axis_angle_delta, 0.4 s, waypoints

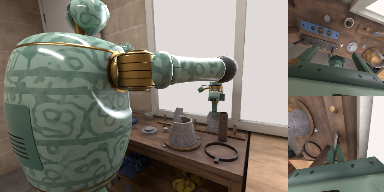R 571 -374 101, -22 0 -98, 98 -4 -22, 6. L 501 125 283, 0 0 -100, 0 -100 0, 110. Base. Camera -249 -481 371, 81 55 -19, 55 -83 -7

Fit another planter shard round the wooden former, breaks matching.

right position: -1.6 1.4 2.2; rotation: -0.01 -0.01 -1.00 8.2; gripper: 0.0
left position: 0.0 0.0 0.0
base: 0.0 0.0 0.0
